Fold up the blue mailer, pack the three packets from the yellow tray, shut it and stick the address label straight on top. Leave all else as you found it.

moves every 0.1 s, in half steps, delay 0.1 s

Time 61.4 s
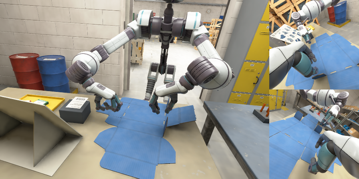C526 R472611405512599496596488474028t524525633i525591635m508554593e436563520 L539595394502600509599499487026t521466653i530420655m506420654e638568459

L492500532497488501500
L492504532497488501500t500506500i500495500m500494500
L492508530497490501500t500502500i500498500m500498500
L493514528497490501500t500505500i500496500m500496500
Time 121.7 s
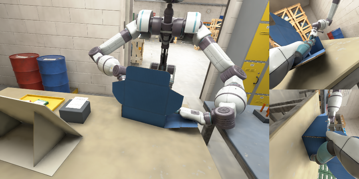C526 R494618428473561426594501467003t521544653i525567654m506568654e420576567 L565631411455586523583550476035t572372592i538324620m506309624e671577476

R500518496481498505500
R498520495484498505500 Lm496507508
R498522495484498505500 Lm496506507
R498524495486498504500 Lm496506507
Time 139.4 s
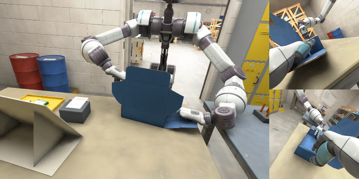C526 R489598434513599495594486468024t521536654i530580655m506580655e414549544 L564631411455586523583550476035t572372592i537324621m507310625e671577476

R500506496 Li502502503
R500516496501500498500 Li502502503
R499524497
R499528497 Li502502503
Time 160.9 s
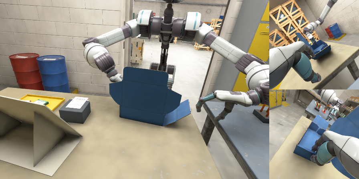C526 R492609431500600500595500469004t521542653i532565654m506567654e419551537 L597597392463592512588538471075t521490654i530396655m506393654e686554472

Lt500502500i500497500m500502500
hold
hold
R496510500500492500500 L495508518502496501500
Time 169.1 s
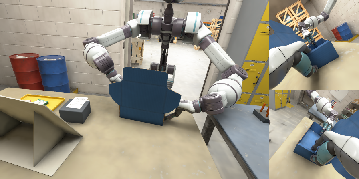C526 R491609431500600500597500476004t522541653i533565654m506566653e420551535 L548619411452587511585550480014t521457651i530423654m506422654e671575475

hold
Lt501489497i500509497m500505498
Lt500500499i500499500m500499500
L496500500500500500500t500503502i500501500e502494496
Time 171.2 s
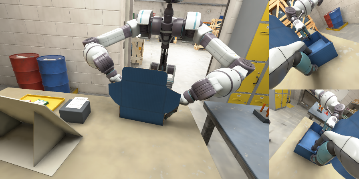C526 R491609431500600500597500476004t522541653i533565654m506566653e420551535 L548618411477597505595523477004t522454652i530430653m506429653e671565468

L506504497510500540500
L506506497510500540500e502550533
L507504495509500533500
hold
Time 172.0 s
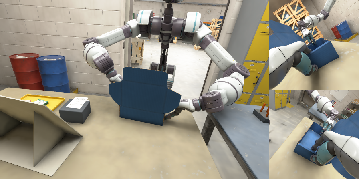C526 R491609431500600500597500476004t522541653i533565654m506566653e420551535 L548618411455589510587546481008t521455652i531427654m506427654e673572474

L502502496500504504500
L496502498498504492500
L494502499496504486500
L493504501496504482500
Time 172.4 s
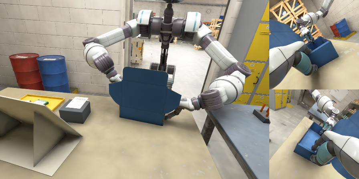C526 R491609431500600500597500476004t522541653i533565654m506566653e420551535 L549618411463592509590538480005t521453652i531429654m506428654e672568471

L490504501494502478500
L490504501492500473500e489462474
L490506501492500473500e484462471
L490510501493502471500
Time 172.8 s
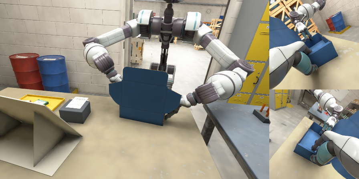C526 R491609431500600500597500476004t522541653i533565654m506566653e420551535 L548618411480598505595520478004t521453652i531430653m506429653e670561466

L490512501491502470500t504470486i498515494
L490514501491500470500
L490516501491500470500
L488518500493500471500t503476491i500511496m500504499
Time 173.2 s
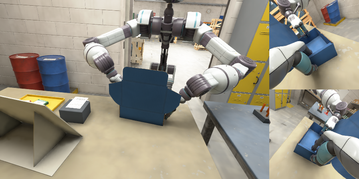C526 R491609431500600500597500476004t522541653i533565654m506566653e420551534 L548619411500600500597500477003t521454652i529431653m506430652e664555460

L491518500495500479500t501492498i501503499m500501500
Lt500499500i501499500m500499500
Lt500499499m500498500
Lt500499499i500498500m500498500
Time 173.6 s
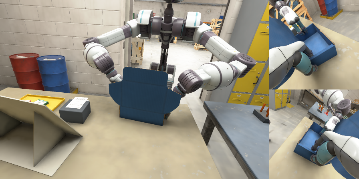C526 R491609431500600500597500476004t522541653i533565654m506566653e420551535 L547620412512599497597488477007t521457653i530430653m506430652e661553458

Lt500499499i500498500m500498500
L499502497t500499499i499497500m500498500
L501500498502500505500t500501499i499495500m500497500
L502494496504500514500t501500499i500496501
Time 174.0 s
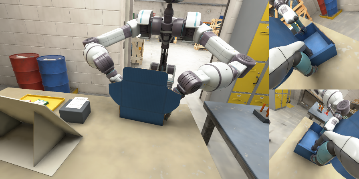C526 R491609431500600500597500476004t522541653i533565654m506566653e420551535 L547620412511599497597488477012t521459652i530427653m506427652e661554458

L504492497505500516500t501504500i500493501m500494501
L502490496503500515500t501505501i500492502m500494502
L502494496501500510500t500505501i500493501m500494501
Li500498501m500496501
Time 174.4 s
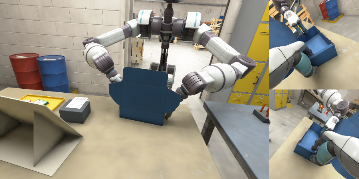C526 R491609431500600500597500476004t522541653i533565654m506566653e420551535 L547618412501600499597499477024t522463652i529418655m506419654e665556461

L501504498i500501500
Li500502500
Li501503500m500501500
Lm500502500
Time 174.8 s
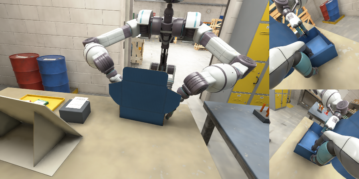C526 R491609431500600500597500476004t522541653i533565654m506566653e420551535 L547618412500600499597500477028t521465653i530417655m506416655e665556461

L501504498i500503499
L501506498i500502499m500503500
hold
hold
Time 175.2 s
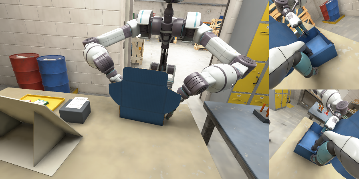C526 R491609431500600500597500476004t522541653i533565654m506566653e420551535 L548619412500600499597500477025t521465653i530419654m506419655e665556461

hold
L501502498503500504500t500498501i500499500e504496500
L501502498502500508500t500498500i500502500m500502499
L502502496504500509500t501489497i500508498m500505498
L499502497504500509500t501484495i499512497m500507497
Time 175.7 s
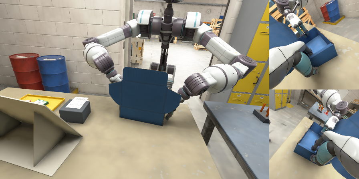C526 R491609431500600500597500476004t522541653i533565654m506566653e420551535 L548619412496600500597504477023t522463653i530420655m506420655e667556462

L499500497503500511500t502478493i499515495m501509497
L499502497501500510500t502477491i499515494m501508497
L499502497501500510500
L496500498502500508500t503478491i500514495m500507498
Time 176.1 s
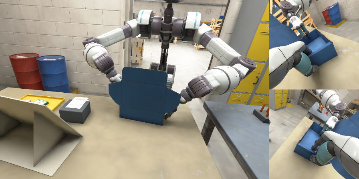C526 R491609431500600500597500476004t522541653i533564654m506566653e420551535 L548619411490599502597510477006t522453650i529428652m506427652e668558464

L494500499503500506500
Li500514495m500507498
hold
hold
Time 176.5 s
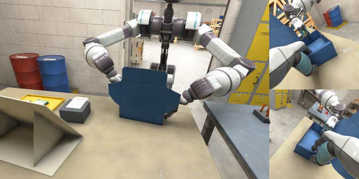C526 R491609431500600500597500476004t522541653i533565654m506565653e420551535 L548619411487599503596514477004t522453650i529429652m506428653e669559464

L496502500502500508500
L498502499506500522500
L503504499508500532500
L503504499510500535500
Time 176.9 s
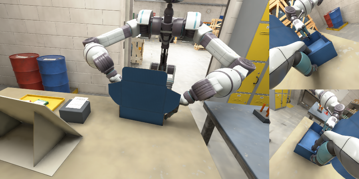C526 R491609431500600500597500476004t522541653i533565654m506565653e420551535 L548619411478597505595523477004t522452650i529429653m506428653e671564468

L504504497510500535500
L504504497509500537500e503546531
L502502496509500530500
L502500496505500519500
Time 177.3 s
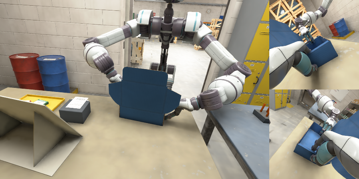C526 R491609431500600500597500476004t522541653i533565654m506566653e420551535 L548619411457590510587544479006t522454650i529427653m506428654e672571473

hold
hold
L499502497500502500500
L496502498498502492500
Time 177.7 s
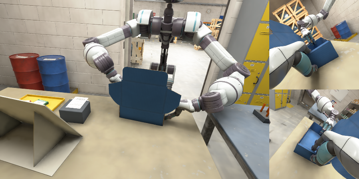C526 R491609431500600500597500476004t522541653i533565654m506566653e420551535 L548619411456589510587545480006t522454650i529428652m506428654e672570473

L494502499498502487500
Rt501523492i496486493m501494497 L493502501497500485500
R498514499t500508498i498495498m500498499 L493502501495500481500t502477492i500515495m500509496
R498512499t500499500i501500500m500501500 L491502500495500479500
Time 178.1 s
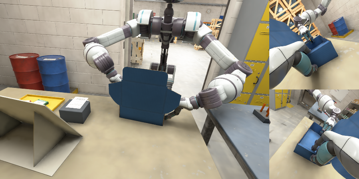C526 R491609431500600500597500476004t522541653i532565653m506566653e420551535 L548619411468594508592533478005t522453650i529429652m506428653e671566469

R496510498i502500500 L491504500494500478500e490468476
R496506498 L491506500494500478500
R496500498i500501500 L495506502496500486500t503474490i500515495m501509496
R496496498t500499500i500502500m500502500
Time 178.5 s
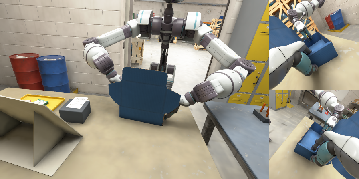C526 R491609431500600500597500476008t522539653i534566654m506567653e420551535 L548619411482598504596518477004t522454651i530430653m505429653e669560465

R498494499t500495500i500508500m500509500
R498492499500498500500t500498500i499508500
R497492501t500497500i498509500m500508501 L500508500
R496494500t500497500i498507500m500506501
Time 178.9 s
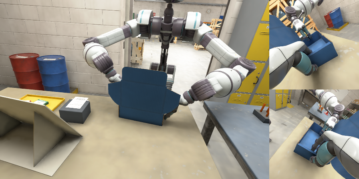C526 R490608431500600500597500477019t522536653i533574654m506575653e420550535 L547619411483598504596518477004t522453652i530430653m506429653e669560465

Rt500498500i498505500
R502494501t500500501i498503501
R517468507500500496500t500502500
R534440512498500492500m500501500
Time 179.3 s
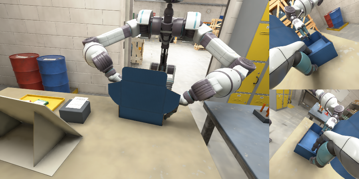C526 R490606431500600500597500477026t522534653i530580655m506580654e419550535 L547619411483598504596518477004t522453652i531430653m506429653e669560465

R559436517497500489500
R577454517497500489500e501496494
R593476513497500489500e510506485
R599488507497500489500e520514477
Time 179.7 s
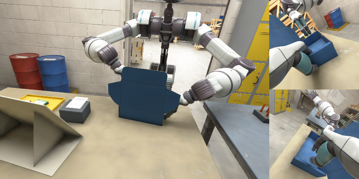C526 R503595435507600498597492477025t522535653i530581655m506580654e419549534 L547619411483598504596518477004t522453652i531430653m506429653e669560465

R601502499500500488500e528524470
R597510494499500490500e533526466
R594516490499500490500e535530465
R594514488496500491500e538528464
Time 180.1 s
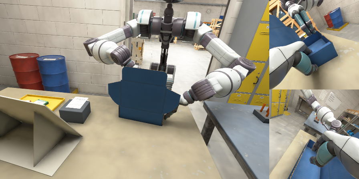C526 R524595434514599497596486477025t522535653i530581655m506581654e426554527 L547619411483598504596518477004t522453652i531430653m506429653e669560465

R594516488498500492500e541528463
R589514488498500492500e540526465
R557510492
R520504497497500496500
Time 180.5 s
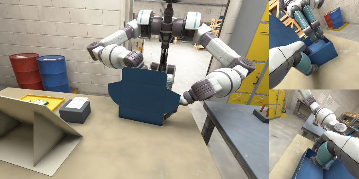C526 R543598432519598496595480477025t522535653i530581655m506581654e434559520 L547619411483598504596518477004t522453652i531430653m506429653e669560465

hold
R497502501
R500504500
R500514496
